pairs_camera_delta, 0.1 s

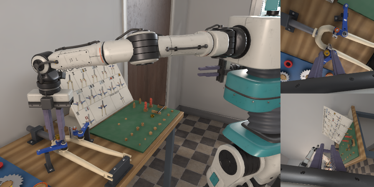R 334 -120 1162, -97 8 -22, -1 93 37, 22. L -289 146 733, -1 93 37, 100 0 4, 24. Base. Camera 513, 1 -93 -37

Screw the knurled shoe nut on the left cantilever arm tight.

L: position x=+0 y=+0 z=+0 rotation rx=+0.0 ry=+0.0 rz=+0.0 grip=-24
